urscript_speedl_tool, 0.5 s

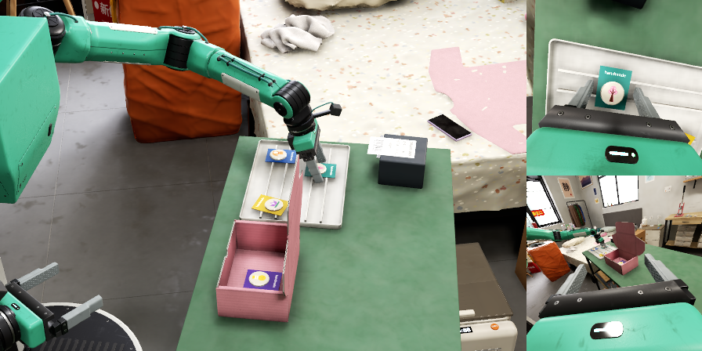R -338 994 1044, 68 7 73, 73 -1 -69, 110. L 115 1269 1749, 34 94 -4, -14 0 -99, 76. Base. Camera 1290, -1 59 80, 100 2 0

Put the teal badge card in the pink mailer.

speedl(in_tool([0.000, 0.000, 0.000, 0.00, 0.00, 0.00]), a=5) # right
rq_move(0) # right
speedl(in_tool([0.002, -0.001, -0.014, 0.00, 0.00, 0.00]), a=5) # left
rq_move(137) # left
set_base([0.000, 0.000, 0.000])
